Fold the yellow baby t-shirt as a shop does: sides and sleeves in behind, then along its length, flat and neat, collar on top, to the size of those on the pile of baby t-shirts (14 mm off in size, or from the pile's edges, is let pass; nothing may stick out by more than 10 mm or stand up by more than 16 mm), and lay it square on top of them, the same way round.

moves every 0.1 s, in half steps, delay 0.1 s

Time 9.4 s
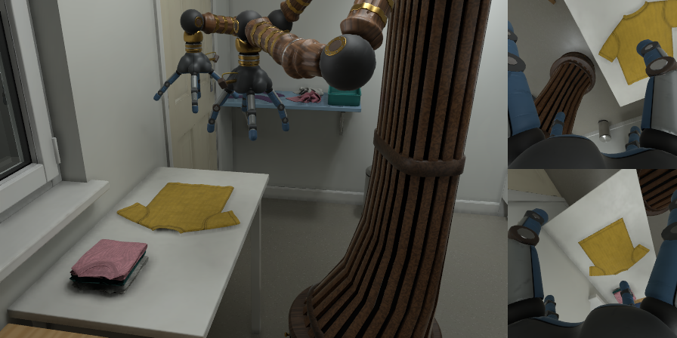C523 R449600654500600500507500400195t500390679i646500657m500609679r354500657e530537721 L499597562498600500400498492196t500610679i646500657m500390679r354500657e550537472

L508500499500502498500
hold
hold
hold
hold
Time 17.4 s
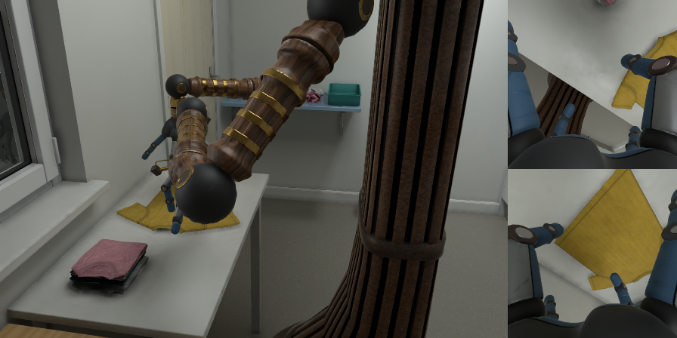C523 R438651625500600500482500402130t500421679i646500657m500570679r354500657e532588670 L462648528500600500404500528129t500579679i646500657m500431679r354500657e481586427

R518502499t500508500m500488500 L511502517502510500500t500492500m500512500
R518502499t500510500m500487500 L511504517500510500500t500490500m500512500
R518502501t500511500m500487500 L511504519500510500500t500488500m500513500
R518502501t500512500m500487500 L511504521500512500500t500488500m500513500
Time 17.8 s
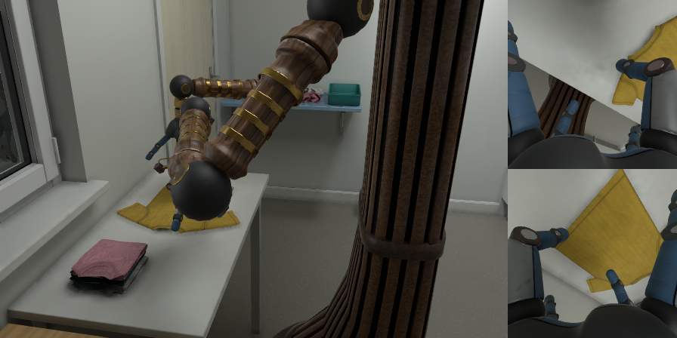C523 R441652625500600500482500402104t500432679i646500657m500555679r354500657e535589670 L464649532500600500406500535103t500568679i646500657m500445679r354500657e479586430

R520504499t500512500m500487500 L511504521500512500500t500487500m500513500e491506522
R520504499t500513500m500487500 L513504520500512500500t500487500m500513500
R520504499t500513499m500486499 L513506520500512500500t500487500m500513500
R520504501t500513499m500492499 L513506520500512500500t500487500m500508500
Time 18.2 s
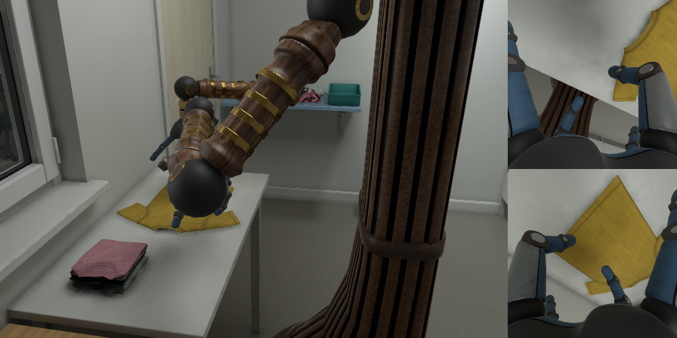C523 R445653626500600500482500402072t500448679i646500657m500539680r354500657e539590671 L466650537500600500410500544071t500551679i646500657m500461679r354500657e477587434

R522506501t500513500m500494500 L512506523502512500500t500487499m500507499
R522506501t500511500m500496500 L512508523502512500500t500487499
R522506501t500511500 L514508522500514500500t500498499m500505498
R522506499t500503499i499500501m500493498r501500501 L514508522500514500500t500492496i495500504m500516493r505500504
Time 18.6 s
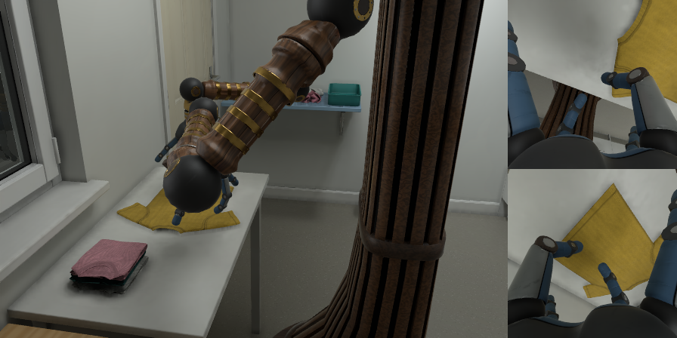C523 R449654626500600500482500402046t500464679i646500657m500530679r354500657e543592671 L468651542500600500414500552044t500534679i646500657m500471679r354500657e474587438

R522506501t500509495i495500504m500483492r505500504 L512508523500514500500t500496500i499500500m500500501r501500500
R522508501t500503500i501500500m500501500r499500500 L514510522502512500500t500498501i501500499m500496502r499500499
R522508501500502500500t500505499i499500501m500495498r501500501 L514510524502512502500t500500502
R524508498t500509496i494500505m500489494r506500505 L514510522500514502500t500498499i501500500m500505498r499500500
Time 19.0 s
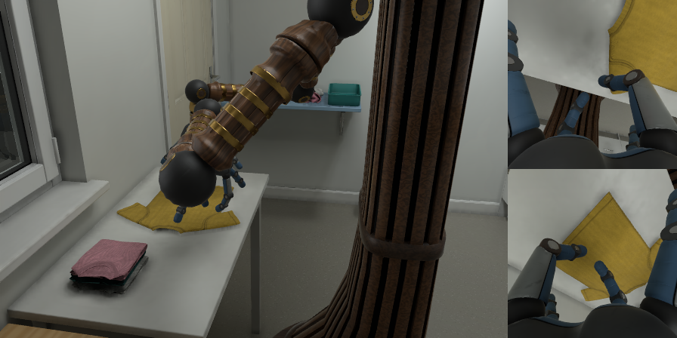C523 R454656626500600500482500402026t500473676i644500659m500519675r356500659e548593671 L471654548500600500420500561035t500529678i644500659m500475678r356500659e471587444

R524508498t500497501i501500499m500505502r499500499 L514510522500514500500t500490495i494500505m500517492r506500505
R522510499t500496504m500511505 L512510523500514500500t500500501i499500500m500500501r501500500
R522510499t500495504 L512510523502514500500t500497500i498500502m500502499r503500502e495504523
R522510499 L514512522502514500500t500504503i504500497m500489504r496500497e497506523
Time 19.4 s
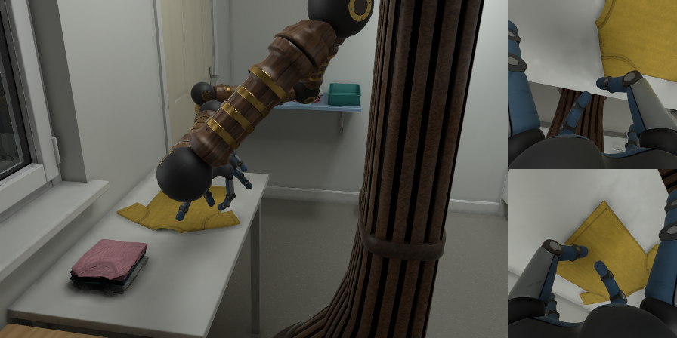C523 R459658627500600500481500402030t500473678i644500659m500523677r356500659e553594671 L474656553500600499427500569021t500524676i642500661m500483674r358500661e469587449

R522510499 L514512522500512500500
R522510501 L514512522500512500500
R522510501 L511512521502512500500
R520510499 L511514521502512500500
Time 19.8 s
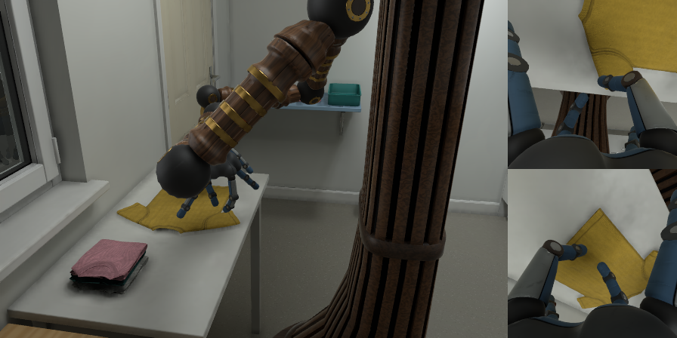C523 R463661627500600500481500402035t500472679i645500658m500528679r355500658e558594672 L476659558500600499435501576035t500528679i646500658m500473678r354500657e467587455

R520510499 L511512521500512502500
R520510499 L513512518500512502500
R520510499 L511512519502512500500
R520510499 L511514519502512500500
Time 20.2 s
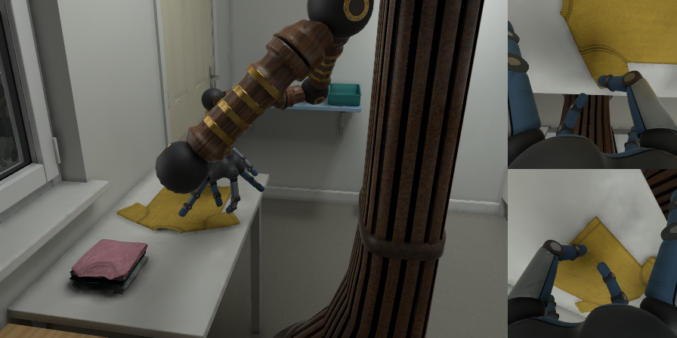C523 R467663627500600500481500402036t500472679i645500658m500528679r355500658e562594672 L478662563500600499442500581036t500528679i646500658m500473678r354500657e466587460

R518510499 L511512519500510500500
R518510501 L511512517500510500500
R516510500 L508512515502510500500
R516510500 L510512515502510500500
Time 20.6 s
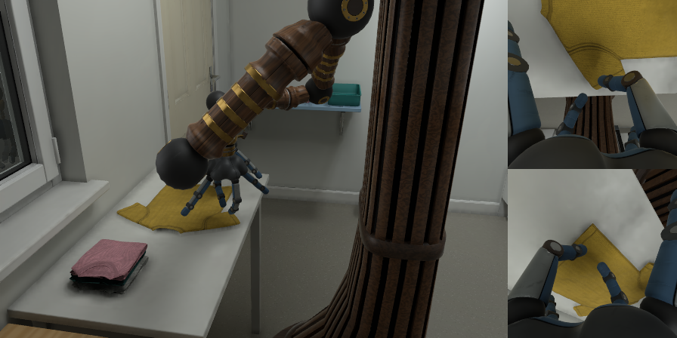C523 R471666628500600500481500402036t500472679i645500658m500528679r355500658e566594672 L480665568500600499449501586036t500528679i646500658m500473678r354500658e465587466

R516510500 L510512515500508500500
R516510500 L508512513500508500500
R514508500 L508510511500508502500
R512508498 L508510511500508502500
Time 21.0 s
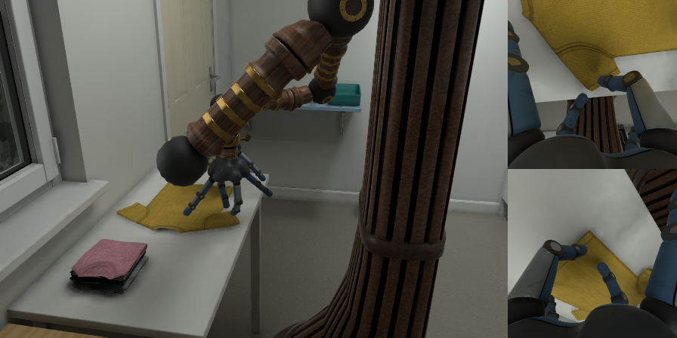C523 R474669628500600500481500402036t500472679i645500658m500528679r355500658e569594672 L482668571500600500455501589036t500528679i646500658m500473678r354500658e465588470

R510508497 L508508511502506500500
R510506498 L505508509502506500500
R510504498 L505508507500506500500
R510504498 L505506505500504500500
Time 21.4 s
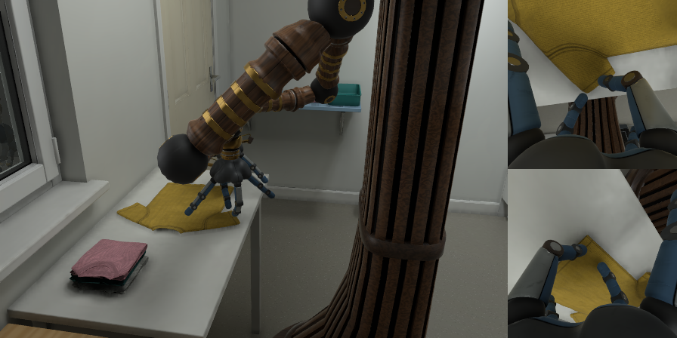C523 R476671628500600500481500402036t500472679i645500658m500528679r355500658e571594673 L483670574500600500460500592036t500528679i646500658m500473678r354500658e464588473

R508504499 L505504503e507506503
R506502499 L504504501502502500500
R504500497 L502502500
R502500498 L502500500500502500500
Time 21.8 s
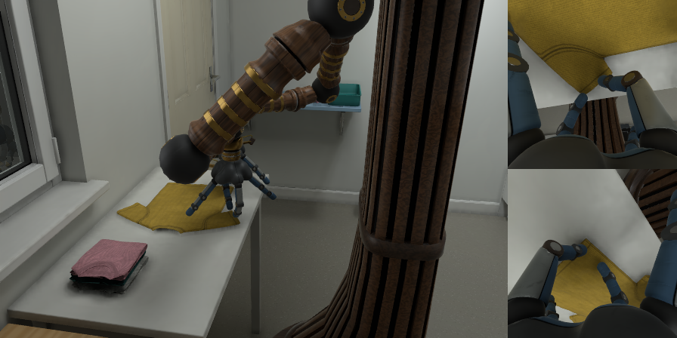C523 R478672628500600500481500402036t500472679i645500658m500528679r355500658e572593673 L484672576500600500462500593036t500528679i646500658m500473678r354500658e465588474

R502500498 L502500500
hold
hold
hold
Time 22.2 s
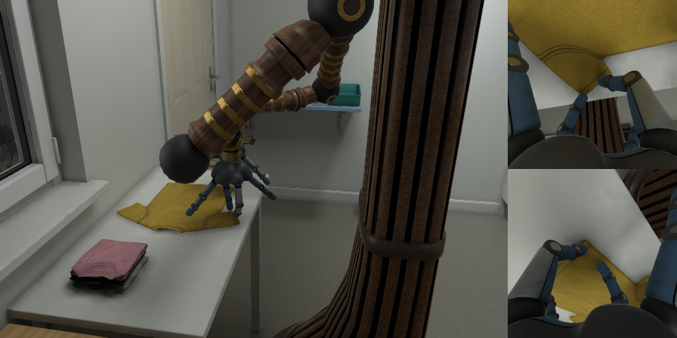C523 R478672628500600500481500402036t500472679i645500658m500528679r355500658e572594673 L484672576500600500463500593036t500528679i646500658m500473678r354500658e465588474

hold
hold
R501496496
L499498496
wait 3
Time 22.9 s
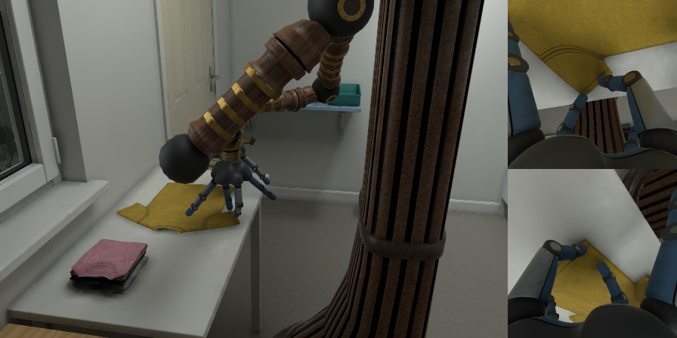C523 R478672628500600500481500402036t500472679i645500658m500528679r355500658e572594673 L484672576500600500463500593036t500528679i646500658m500473678r354500658e465588474

R502504498 L502504498
R502512498 L504512497
R501516496502502500500 L503516495500500502500
R503518495 L503518495
R504514497 L504514497
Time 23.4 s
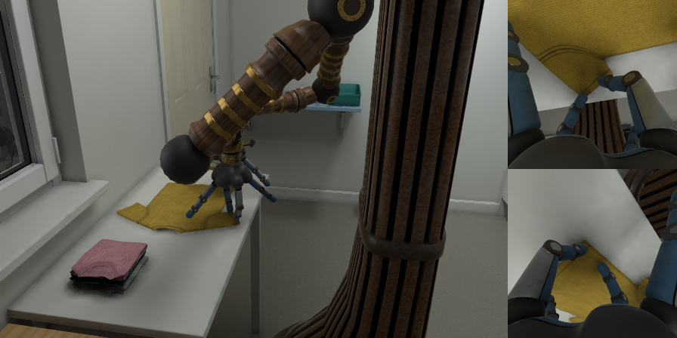C523 R478674628500600500481500402036t500472679i645500658m500528679r355500658e572594672 L484674575500600500463500593036t500528679i646500658m500473678r354500658e465589474

R502508498 L504504497
R502504498
R502504498
R502504500 L502502498
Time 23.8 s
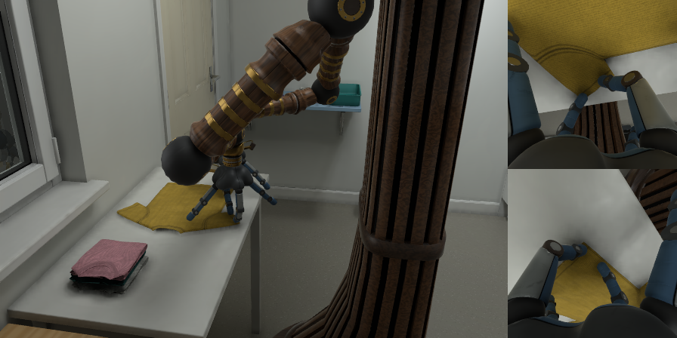C523 R478677627500600500480500402036t500472679i645500658m500528679r355500658e572595671 L485676575500600500463500593036t500528679i646500658m500473678r354500658e466589474

R502504500
R502506500 L502504498
R502504498t500499500
hold
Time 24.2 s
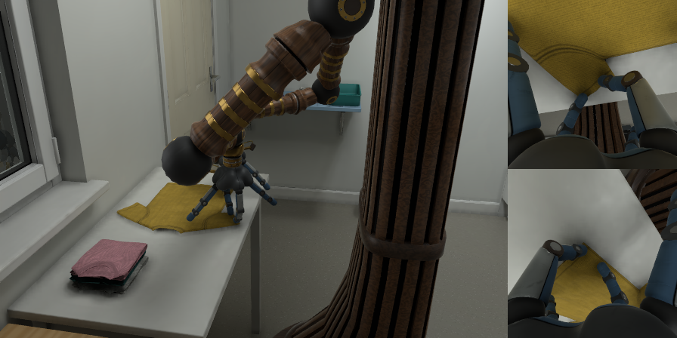C523 R478677627500600500480500402035t500473678i645500658m500527678r355500658e572595671 L485677575500600500463500593036t500528679i646500658m500473678r354500658e466589474

Rt500499501 L500500498
Lm500500501
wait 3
Rt500501501m500499501 L502502500t500498500m500501500
Rt500505498i499500501m500494497r501500501 Lt500496498i499500501m500507497r501500501
R501504496t500511494i494500505m500484492r506500505 Lt500490496i496500504m500515493r504500504
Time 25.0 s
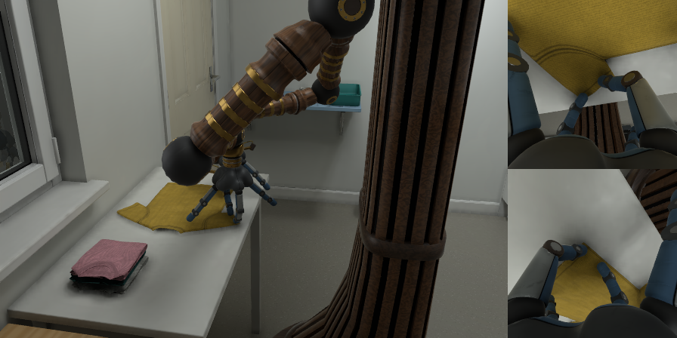C523 R478677627500600501480501402034t500473679i645500658m500527679r355500658e571595671 L484677575500600500463500593035t500527679i646500658m500473679r354500658e466590474

R499502494t500518490i492500506m500474485r508500506 Lt500483491i493500506m500525486r507500506
R499500494t500519489i492500506m500473483r508500506 L500500500t500480488i491500507m500528481r509500507
R501500494i492500506r508500506 L500500500t500485491i492500506m500521486r508500506
R501502494t500509495i492500505m500488493r508500505 Li492500506m500515491r508500506
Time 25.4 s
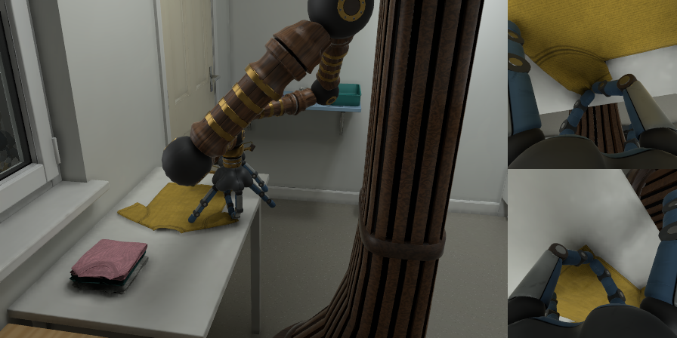C523 R478678627500600500480501402000t500490670i638500663m500505667r362500663e571595671 L484678575500600500463500593000t500512671i639500663m500494668r361500663e466590474

R501502494i492500505r508500505 L502502498i492500505r508500505
Rt500489508i513500490m500518512r487500490 Lt500487492i492500505m500517489r508500505
R501498494t500494507m500515512 Lt500484491i492500505m500518489r508500505
R501500494t500498505m500512510 L500500500t500483492i492500505r508500505
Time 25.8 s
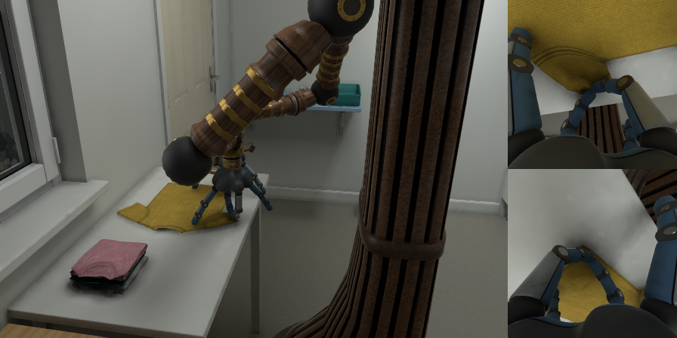C523 R478678626500600500480500402000t500488673i633500667m500505669r366500667e571595671 L484678575500600500463500593000t500513673i629500670m500496668r371500670e466590475

R501504496t500499504m500503504r496500497 L500502500t500482491i493500504m500519488r507500504
R501506494t500501503i501500499m500501503 Lt500481489m500521486
R501506492m500500502 L500504500t500481488m500523484
Rm500499502 Li498500501m500524483r502500501
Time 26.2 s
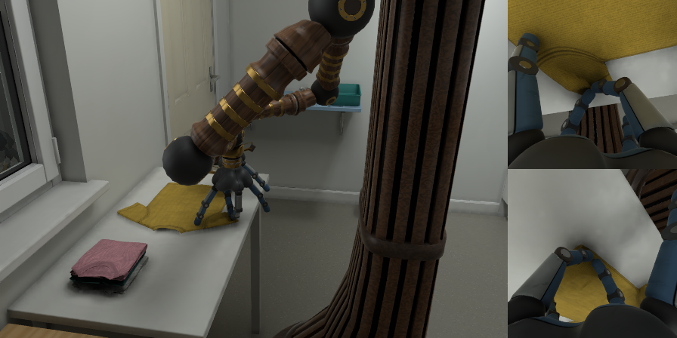C523 R478678625500600501480501402003t500490677i646500657m500512677r353500657e570595671 L484678576500600500463500593000t500511676i621500675m500494672r379500675e466590475

R499506492m500499502 L500504500t500481487r502500501
R501506492m500498502
R501506494m500498501 L502502500i498500500r502500500
Rm500497502
